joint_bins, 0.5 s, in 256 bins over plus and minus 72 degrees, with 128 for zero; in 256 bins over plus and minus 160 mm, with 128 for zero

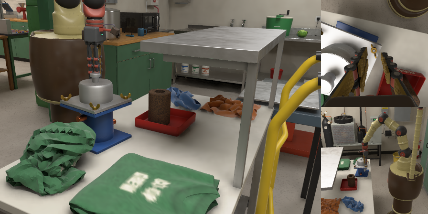R joints 28 16 37 94 0 33 129, 496 -250 228, 0 0 -100, -39 92 0, 28. Torso joints 363. Camera 1329 -1020 483, -54 78 -33, 82 57 3

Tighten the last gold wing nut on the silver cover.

132 121 118 125 127 147 125 130 128
